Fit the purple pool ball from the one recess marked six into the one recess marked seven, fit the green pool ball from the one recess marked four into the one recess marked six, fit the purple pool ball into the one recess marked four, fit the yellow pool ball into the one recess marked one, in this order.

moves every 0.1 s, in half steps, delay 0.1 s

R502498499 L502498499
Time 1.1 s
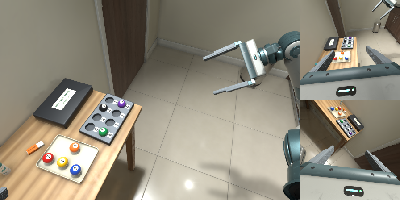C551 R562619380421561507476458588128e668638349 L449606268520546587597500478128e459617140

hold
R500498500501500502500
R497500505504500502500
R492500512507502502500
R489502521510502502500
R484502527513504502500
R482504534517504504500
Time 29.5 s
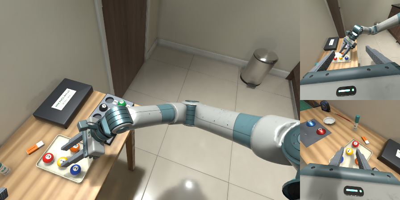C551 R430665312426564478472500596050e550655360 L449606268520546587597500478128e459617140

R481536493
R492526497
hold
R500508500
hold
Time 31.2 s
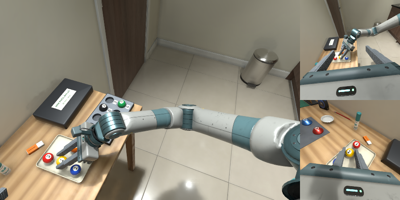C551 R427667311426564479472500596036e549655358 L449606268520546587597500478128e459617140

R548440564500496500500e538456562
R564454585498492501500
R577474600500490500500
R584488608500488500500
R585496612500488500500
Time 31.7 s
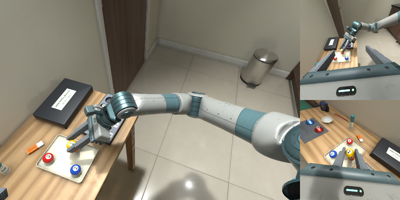C551 R439659327427564475468500595036e561647372 L449606268520546587597500478128e459617140

R585500612500488500500
R585502612500488500500
R585502612500488500500
R585504612500490500500
R583506610500490500500
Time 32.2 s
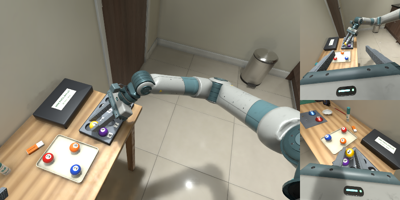C551 R455660348429564470460500592036e583638384 L449606268520546587597500478128e459617140

R579508606500492500500
R572510597500492500500
R557512577
R542516557500496500500
R526516533
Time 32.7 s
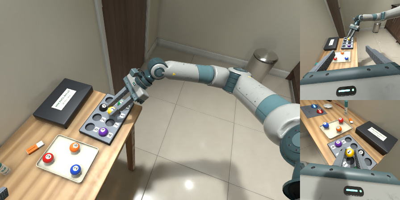C551 R467662366431564466456500590036e598629388 L449606269520546587597500478128e459617140

R513512515
R507508505
hold
hold
hold
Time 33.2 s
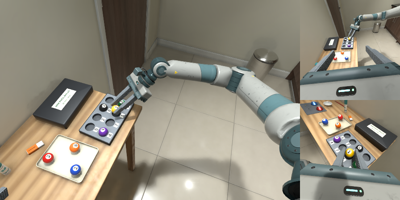C551 R469664369431564466456500590036e600629388 L449606269520546587597500478128e459617140

R500510497
R500520497
R500528497
R502528499
R502524499
R502518499
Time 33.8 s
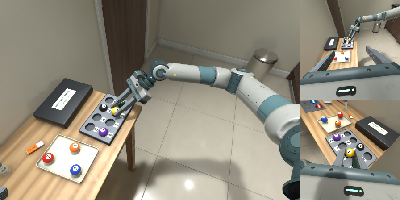C551 R469669368431564466455500590036e600631387 L449606269520546587597500478128e459617140

hold
R502504499500500500510
R502500499500500500508
hold
hold
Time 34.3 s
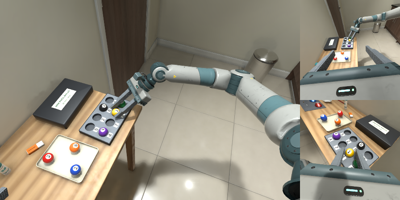C551 R469670368431564465456500590044e600632387 L449606268520546587597500478128e459617140

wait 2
R506486500
R513468502
R526440509
R541418517502500499512
R559406525
R570404532500500500523
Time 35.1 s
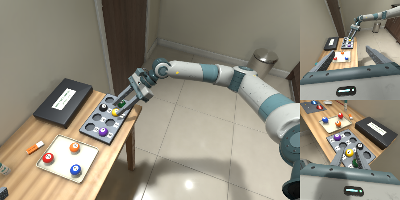C551 R473662370431564466456500590056e605624390 L449606269520546587597500478128e459617140

R574412533
R569422530500500500509
R555438524
R541454517
R528472510500498500500
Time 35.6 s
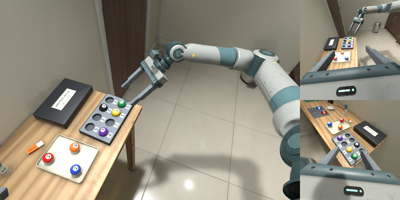C551 R485647377431564466456500590089e617607393 L449606268520546587597500478128e459617140

R518482505
hold
hold
hold
hold
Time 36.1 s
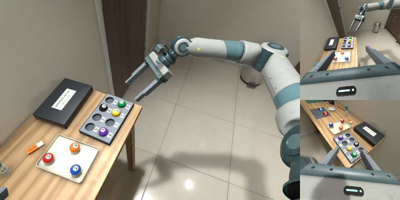C551 R488644378431564466456500590089e619603393 L449606269520546587597500478128e459617140

hold
hold
hold
hold
hold
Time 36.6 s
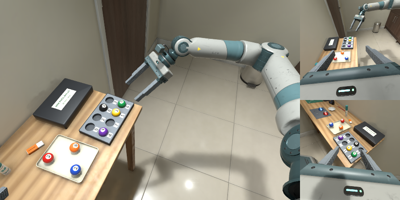C551 R488644378431564466455500590089e619603393 L449606269520546587597500478128e459617140

hold
hold
hold
hold
hold
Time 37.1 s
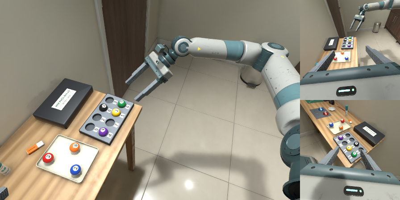C551 R488644378431564466455500590089e619603393 L449606269520546587597500478128e459617140

done
